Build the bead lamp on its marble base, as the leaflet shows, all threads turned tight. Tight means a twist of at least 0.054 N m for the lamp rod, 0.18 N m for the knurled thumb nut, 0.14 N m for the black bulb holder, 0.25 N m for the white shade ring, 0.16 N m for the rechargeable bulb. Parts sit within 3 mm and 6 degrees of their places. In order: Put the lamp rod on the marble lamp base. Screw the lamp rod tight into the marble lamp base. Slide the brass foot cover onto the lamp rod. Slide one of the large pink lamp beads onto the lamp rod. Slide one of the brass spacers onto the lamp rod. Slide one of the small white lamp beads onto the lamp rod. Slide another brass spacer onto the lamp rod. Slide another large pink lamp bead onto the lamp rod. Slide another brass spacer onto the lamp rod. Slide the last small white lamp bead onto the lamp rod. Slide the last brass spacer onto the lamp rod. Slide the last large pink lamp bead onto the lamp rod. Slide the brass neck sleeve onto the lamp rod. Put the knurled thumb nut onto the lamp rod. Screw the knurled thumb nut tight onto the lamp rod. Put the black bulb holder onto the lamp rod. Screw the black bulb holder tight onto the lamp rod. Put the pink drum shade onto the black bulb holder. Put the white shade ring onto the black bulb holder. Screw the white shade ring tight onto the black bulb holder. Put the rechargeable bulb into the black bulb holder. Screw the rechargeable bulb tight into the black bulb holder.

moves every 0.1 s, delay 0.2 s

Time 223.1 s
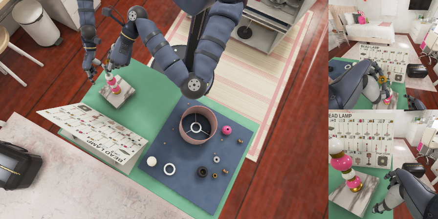C573 R417753374544582463436500423060t515496625i515597625m506543575r490541566l478539559e414672478 L444689357440580503506500600011t517472606i518436608m506456565r490458559l479459553e527670324

hold
hold
hold
L492501500
L484502501
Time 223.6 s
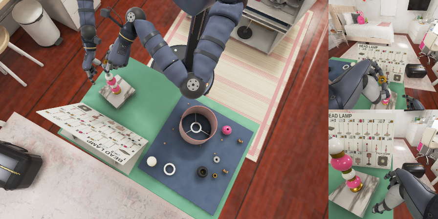C573 R417753374544582463436500423060t515496625i515597625m506543575r490541566l478539559e414672478 L442690357440580503506500600011t517472606i518436608m506456566r490458559l479459553e526670324

L485505501
L491509501
L497512500
L500513500
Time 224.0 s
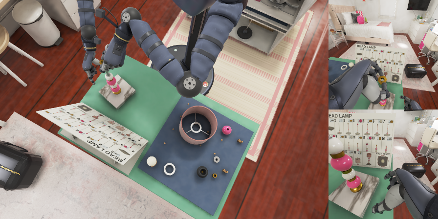C573 R417753374544582463436500423060t515496625i515597625m506543575r490541566l478539559e414672478 L438691357440580503506500600011t517472606i518436608m506456566r490458559l479459553e523670325

L501519500e503505501
L500527500e504508502
L500536500e506513503
L500540500e507515504
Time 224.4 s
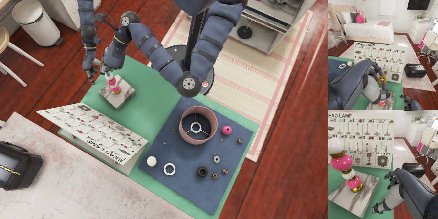C573 R417753374544582463436500423060t515496625i515597625m506543575r490541566l478539559e414672478 L437698357440580503506500600011t517472606i518436608m506456566r490458559l479459553e524674327

L501534500e505512504
L501525500e504508503
L501517500
L500512500
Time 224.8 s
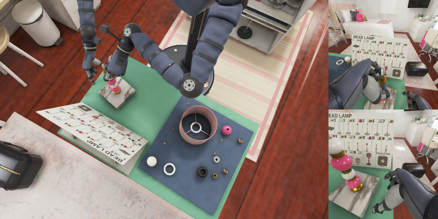C573 R417753374544582463436500423060t515496625i515597625m506543575r490541566l478539559e414672478 L437711357440580503506500600011t517472606i518436608m506456566r490458559l479459553e526679328

L500507500
hold
hold
hold
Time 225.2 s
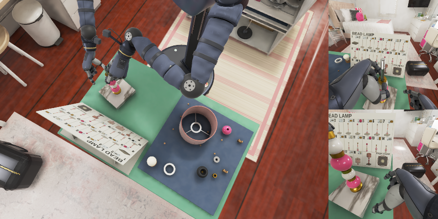C573 R417753374544582463436500423060t515496625i515597625m506543575r490541566l478539559e414672478 L437717357440580503506500600011t517472606i518436608m506456566r490458559l479459553e528681329

hold
L500501500500499500500i500503499
Lt500499500i500501500
Lt500501500i500499500
L500500500t500503500i500498500
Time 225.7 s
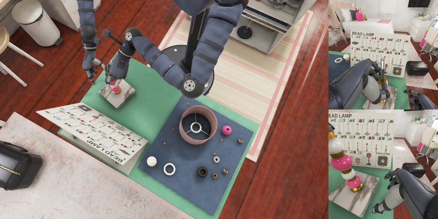C573 R417753374544582463436500423060t515496625i515597625m506543575r490541566l478539559e414672478 L437717357440580503506500600011t517472606i518436608m506456566r490458559l479459553e527681329

Lt500504501i500497499
L502499500500499500500t500505501i500496499
L509495500t499505500i499493500m500500504r500500502l500501502
L516489500m500500506
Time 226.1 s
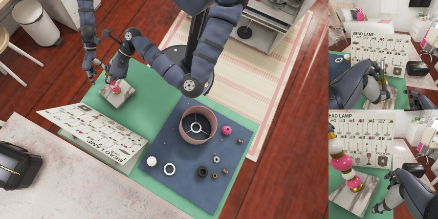C573 R417753374544582463436500423060t515496625i515597625m506543575r490541566l478539559e414672478 L437716357440580503505500600015t517475607i518434608m506456566r490458559l479459553e527681329

L524482499m500500506r500503504l501502503
L528479498m500500504r500502504l501502503e516488487
L525483498r500501504
L518488499r500500502l500500502
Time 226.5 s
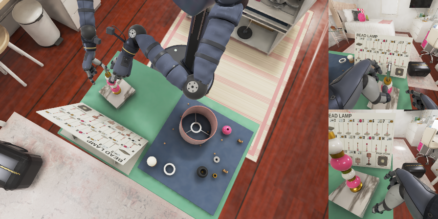C573 R417753374544582463436500423060t515496625i515597625m506543575r490541566l478539559e414671478 L443711357440580502504500600023t516479607i517427608m506456572r490458561l479460555e531680327

L510494500m500500501r500500502
hold
Ll500500501
hold
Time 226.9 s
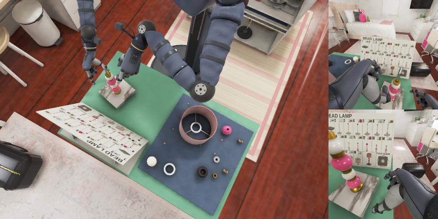C573 R417753374544582463436500423060t515496625i515597625m506543575r490541566l478539559e414671478 L451705356440580502504500600023t516480607i517427608m506457574r490460565l479462558e536677323

hold
Lt501502504i499496506l500499501
Lt502510513i498487514
Lt501521517i498475516
Lt500528512i500474509
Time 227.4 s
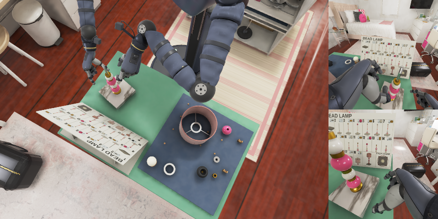C573 R417753374544582463436500423060t515496625i515597625m506543575r490541566l478539559e414672478 L451706356440580502504500600029t517483612i515421615m506457574r490460566l479461560e536677323

Lt500521504
Lt498512499i501494499
Lt498505499
Li500499500
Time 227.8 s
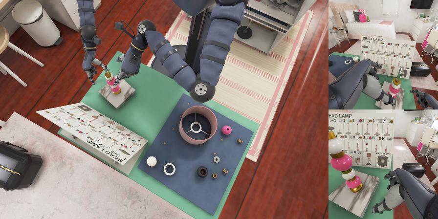C573 R417753374544582463436500423060t515496625i515597625m506543575r490541566l478539559e414672478 L451706356440580502504500600069t517510624i515395624m506457574r490460566l479461560e536677323

hold
Le504514506
Le508529514
L500501500e510536519
Le508536523
Le508536526
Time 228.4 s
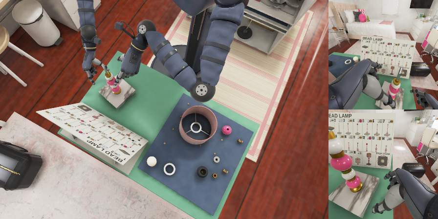C573 R417753374544582463436500423060t515496625i515597625m506543575r490541566l478539559e414671478 L451706356440580503504500600071t515512623i515396624m506457574r490460566l479461560e538683326

Le507535529
Le506534531
Le504532534
Le503530538
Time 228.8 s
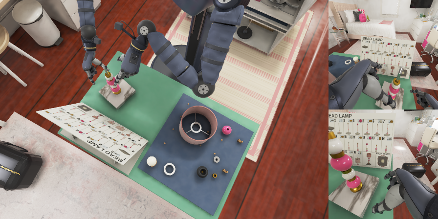C573 R417753374544582463436500423060t515496625i515597625m506543575r490541566l478539559e414671478 L451705356440580503505500600071t515512623i515396624m506457574r490460566l479461560e542699337

Le502528541
Le500526543
Le499518533
hold
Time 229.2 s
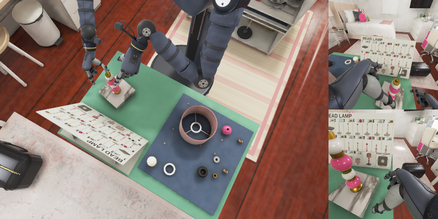C573 R417753374544582463436500423060t515496625i515597625m506543575r490541566l478539559e414671478 L451705356440580503505500600071t515512623i515396624m506457574r490460566l479461560e544712353

hold
hold
hold
L510500493500505500500t500495501i500503501
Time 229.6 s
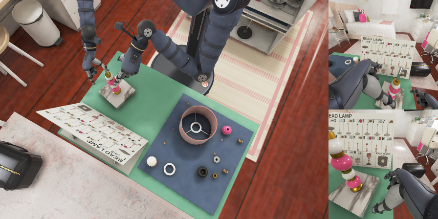C573 R417753374544582463436500423060t515496625i515597625m506543575r490541566l478539559e414672478 L451705356440580502504500600071t515512623i515396624m506457574r490460566l479461560e544716361

L521498485500510499500t500487501i500512501
L534495475500515499500t500486501i500512501
L542494468500519499500t500488500i500511500
L548493464500523499500t500490500i500510500e579467462
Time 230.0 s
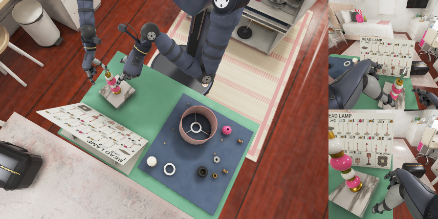C573 R417753375544582463436500423060t515496625i515597625m506543575r490541566l478539559e414671478 L457705353441580508514500599058t516504625i515404626m506457574r490460566l479461560e556714355

L550493464499524499500t500497500i500503500e587452465
L551494465499525499500t500492500i500508500m500500498r500500499l500500498e588440475
L551496468500525499500t500499500i500499500m500500501r500500501l501500500e580438489
L551499470500524499500t500495500i500504500m500500499r499500500l500500499e563450504
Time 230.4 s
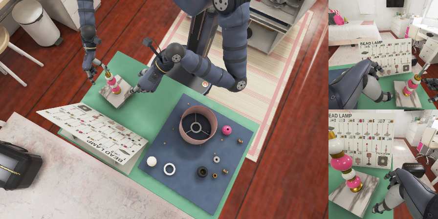C573 R417753374544582463436500423060t515496625i515597625m506543575r490541566l478539559e414671478 L478702338448582526546501589043t515493624i515414626m506457574r490460566l479461560e592696342

L551502472499524499500t500499500i500501500m500500501r500500501l500500501e545467514
L552507474499524500500t500496500i500505500r500500499l500501500e531484520
L554511476499525500500t499500500i500500499r500500501l500500501e519496519
L556516479499525500500i500499500
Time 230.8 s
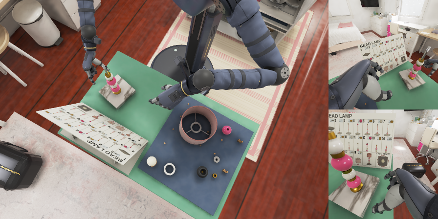C573 R417753374544582463436500423060t515496625i515597625m506543575r490541566l478539559e414671478 L500702326462583541574500567037t515489624i515417626m506457574r490460566l478461559e613681347

L556519482499525500500t500501500
L555521485499525499500
L555522486499526499500
L555522486499526499500r500500499
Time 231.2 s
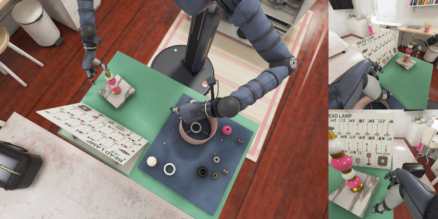C573 R417753374544582463436500423060t515496625i515597625m506543575r490541566l478539559e414671478 L521707318476584549591502541037t515489624i515417626m506457574r490460567l478461560e616682352

L555523486499525499500
L555523486499525498500
L556523487499525498500
L556522487499526499500e496480481
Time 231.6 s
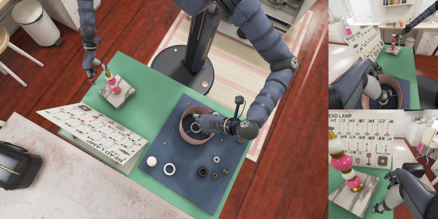C573 R417753374544582463436500423060t515496625i515597625m506543575r490541566l478539559e414671478 L546715311495585552600502506037t515489624i515417626m506457574r490460566l478461560e616680350

L555523488499525499500e497468476
L549524489499523498500e494470477
L542526491499519498500e490477478
L529528493499514499500e488490484
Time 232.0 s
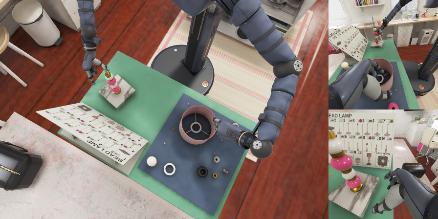C573 R417753374544582463436500423060t515496625i515597625m506543575r490541566l478539559e414672478 L573726304515586548594501467037t515489624i515417626m506457574r490460566l478461560e614669340

L518530496499509499500e487505490
L508533498e486516495
L503534499
L500531500
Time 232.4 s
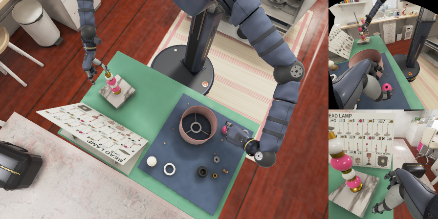C573 R417753374544582463436500423060t515496625i515597625m506543575r490541566l478539559e414671478 L584737302525587544587500451037t515489624i515417626m506457574r490460566l478461560e608670335

L499526500
L500516500
hold
hold
